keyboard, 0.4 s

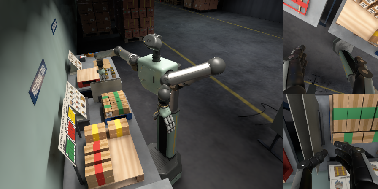R -496 1023 1894, 3 100 -7, 34 -7 -94, 18, tips 0 -17 144, 23 18 146, 0 18 147, -23 18 146. L 113 811 877, 0 100 0, -64 0 76, 126, tips 0 76 145, 23 -74 147, 0 -74 147, -23 -74 147. Base. Camera 1364, -2 55 84, 100 3 0

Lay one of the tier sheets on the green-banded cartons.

R> d1 r1 s1 z2 L> d1 s1 B -18 -44 -2.4
